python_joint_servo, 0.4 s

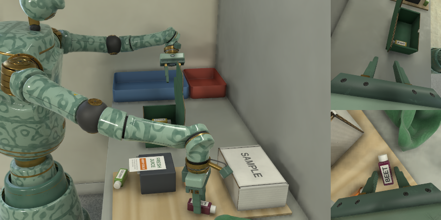R joints 89 44 -86 35 114 -90 43, 617 -519 34, 5 -4 -100, -42 -91 1, 46. L joints 85 33 -58 62 133 -107 -31, 633 188 163, -1 -58 -82, -100 1 0, 44. Torso joints 247. Base. Camera 438 -1324 714, 9 90 -42, 99 -11 -1
right.servo_j([1.547, 0.772, -1.506, 0.619, 1.991, -1.577, 0.748])
right.gripper.move(0.046)
left.servo_j([1.475, 0.575, -1.008, 1.080, 2.313, -1.863, -0.549])
left.gripper.move(0.044)
torso.move(0.247)
base.move(0.000, 0.000, 0.000)

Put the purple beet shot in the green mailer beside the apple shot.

right.servo_j([1.547, 0.767, -1.505, 0.606, 1.991, -1.578, 0.741])
right.gripper.move(0.043)
